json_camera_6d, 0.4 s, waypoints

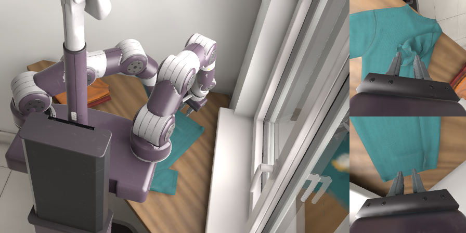R 41 -26 2003, -32 48 82, -73 -68 12, 24. L -140 100 1893, -39 68 62, -78 -60 17, 34. Base. Camera 1604, 12 -64 -76
{"right": {"position": [0.041, -0.026, 2.003], "rotation": [-0.610, 0.559, -0.561, -0.727, -0.677, 0.116], "gripper": 0.024}, "left": {"position": [-0.140, 0.100, 1.893], "rotation": [-0.490, 0.415, -0.766, -0.781, -0.600, 0.175], "gripper": 0.034}, "base": [0.000, 0.000, 0.000]}

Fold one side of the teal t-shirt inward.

{"right": {"position": [0.049, -0.017, 1.989], "rotation": [-0.611, 0.558, -0.561, -0.750, -0.636, 0.184], "gripper": 0.024}, "left": {"position": [-0.158, 0.095, 1.913], "rotation": [-0.454, 0.471, -0.756, -0.847, -0.491, 0.203], "gripper": 0.034}, "base": [0.000, 0.000, 0.000]}
